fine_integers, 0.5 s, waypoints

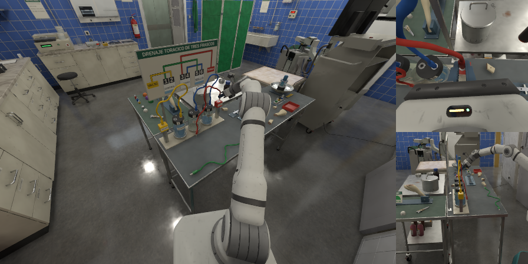R 868 -150 217, 62 42 -67, 57 -82 2, 14. Base. Camera 5 139 700, 72 -10 -69, -14 -99 0
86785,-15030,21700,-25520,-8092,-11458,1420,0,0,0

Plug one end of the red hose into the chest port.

87218,-14770,21620,-25361,-7634,-11602,16,22,0,0
